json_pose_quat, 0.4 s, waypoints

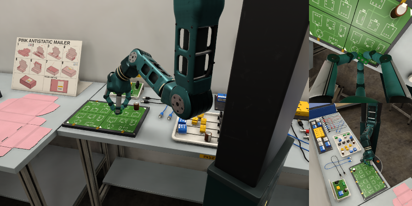R 414 -11 89, 15 8 -99, -91 -38 -17, 18, tips 0 -17 151, 15 9 152, -15 9 152. Base. Camera -211 431 534, 60 -64 -49, -73 -68 -1
{"arm": {"position": [0.414, -0.011, 0.089], "rotation": [0.075, -0.830, 0.552, -0.042], "gripper": 0.018, "thumb": [0.000, -0.017, 0.151], "index": [0.015, 0.009, 0.152], "middle": [-0.015, 0.009, 0.152]}, "base": [0.000, 0.000, 0.000]}

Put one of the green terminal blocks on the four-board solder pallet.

{"arm": {"position": [0.499, 0.060, 0.067], "rotation": [0.089, -0.857, 0.504, -0.051], "gripper": 0.003, "thumb": [0.000, -0.013, 0.149], "index": [0.004, 0.004, 0.146], "middle": [-0.004, 0.004, 0.146]}}
